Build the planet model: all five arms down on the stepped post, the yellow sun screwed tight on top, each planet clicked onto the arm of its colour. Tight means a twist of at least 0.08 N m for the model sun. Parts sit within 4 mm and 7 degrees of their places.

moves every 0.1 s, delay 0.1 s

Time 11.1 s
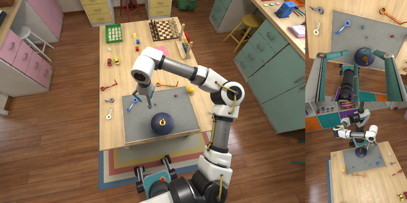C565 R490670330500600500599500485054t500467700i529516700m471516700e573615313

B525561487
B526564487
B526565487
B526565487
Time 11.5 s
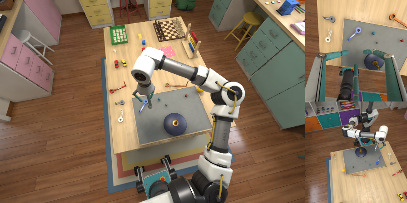C565 R491670330500600500599500485054t500467700i529516700m471516700e571615313

B526564487
R500501501 B526562487
B525560488
B523557488
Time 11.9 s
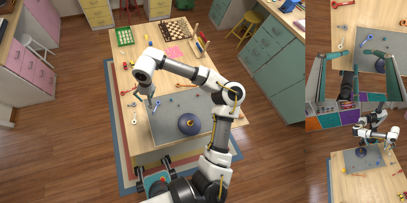C565 R492670331500600500599500485054t500467700i529516700m471516700e573615313

B522553489
B520548490
B517543491
B514537493
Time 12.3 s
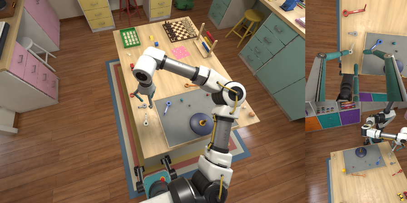C565 R493670331500600500599500485054t500467700i529516700m471516700e578615313

B512530494
B510523495
B506516497
B503508498
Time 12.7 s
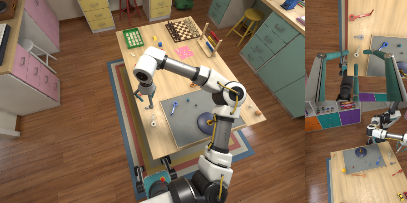C565 R493670331500600500599500485054t500467700i529516700m471516700e579615313

hold
hold
hold
hold
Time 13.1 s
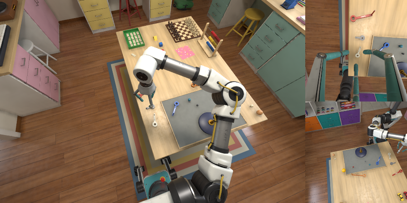C565 R493670331500600500599500485054t500467700i529516700m471516700e577615313

hold
hold
R508498508
R521495516500499500500
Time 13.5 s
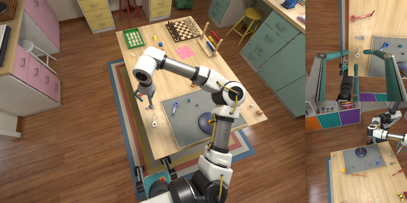C565 R492670331500600500599500485054t500467700i529516700m471516700e576615313

R536494526500498500500
R547495532500497500500
R553497537500497500500
R557498539500497500500e539508489
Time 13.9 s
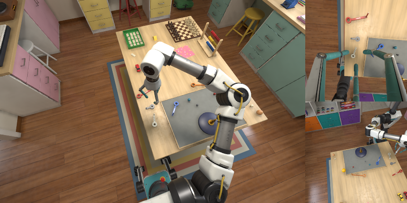C565 R506667341500600500599500488054t500467700i529516700m471516700e586618311

R557500540500497499500e535506488
R557500540500497499500
R557500540500497499500
R557501540500497499500
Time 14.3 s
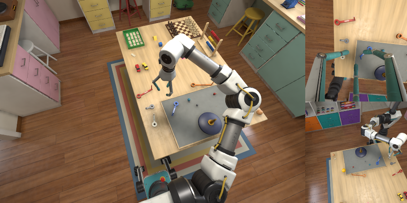C565 R525667353500600500600500491054t500467700i529516700m471516700e595620308

R558501540500497499500
R557502540501497499500
R557504540501497500500
R557508539501497499500e515504494
